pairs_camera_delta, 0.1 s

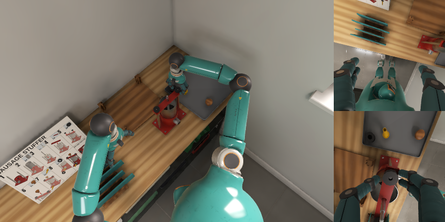R 56 -120 1219, 5 46 88, 89 39 -26, 40, tips 0 -29 146, 12 28 146, -12 28 146. L -185 150 895, 6 46 88, 54 -76 36, 126, tips 0 75 145, 12 -74 147, -12 -74 147. Base. Camera 2076, -6 -46 -88

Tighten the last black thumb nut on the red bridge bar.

R: position x=+0 y=+1 z=+0 rotation rx=-1.6 ry=-13.0 rz=-24.8 thumb thumb_x=+0 thumb_y=+0 thumb_z=+0 index index_x=+0 index_y=+0 index_z=+0 middle middle_x=+0 middle_y=+0 middle_z=+0 | L: position x=+0 y=+0 z=+0
